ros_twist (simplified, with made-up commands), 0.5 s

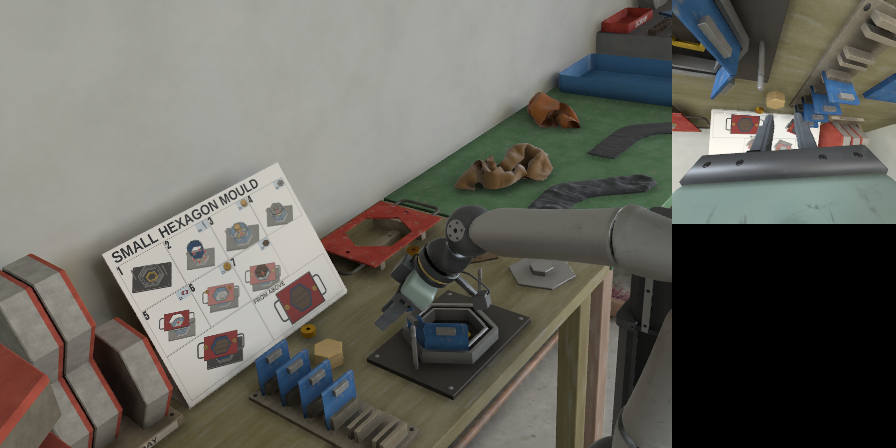R 56 -394 934, 24 -60 -76, 93 36 0, 28. Base. Camera 844 287 1660, -63 -62 -46, -65 75 -11

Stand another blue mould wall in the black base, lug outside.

twist: {linear: {x: 0.055, y: -0.003, z: 0.004}, angular: {x: 0.00, y: 0.00, z: 0.72}}
gripper: {position: 0.028}
cmd_vel: {linear: {x: 0.000, y: 0.000}, angular: {z: 0.000}}
